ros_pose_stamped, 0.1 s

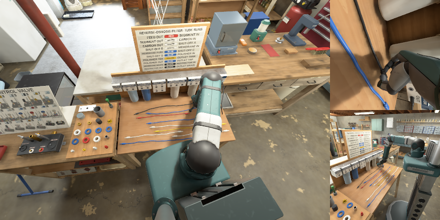R 560 -337 13, 0 -50 -86, 100 2 -1, 3, tips 18 31 108, 19 54 109, 6 45 64. Base. Head -18 58. Camera 6 151 980, 50 -16 -85, -31 -95 0
pose: {position: {x: 0.5603, y: -0.3374, z: 0.0129}, orientation: {x: 0.674, y: 0.691, z: -0.186, w: 0.184}}
gripper: {position: 0.0031}
thumb: {thumb_x: 0.0181, thumb_y: 0.0315, thumb_z: 0.1083}
index: {index_x: 0.0190, index_y: 0.0543, index_z: 0.1089}
middle: {middle_x: 0.0062, middle_y: 0.0447, middle_z: 0.0637}
base: {forward: 0.0000, left: 0.0000, turn_left: 0.000}
head: {pan: -0.314, tilt: 1.017}

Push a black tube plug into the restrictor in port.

pose: {position: {x: 0.5551, y: -0.3365, z: 0.0322}, orientation: {x: 0.634, y: 0.719, z: -0.222, w: 0.179}}
gripper: {position: 0.0000}
thumb: {thumb_x: 0.0192, thumb_y: 0.0425, thumb_z: 0.1003}
index: {index_x: 0.0220, index_y: 0.0393, index_z: 0.0989}
middle: {middle_x: 0.0062, middle_y: 0.0452, middle_z: 0.0622}
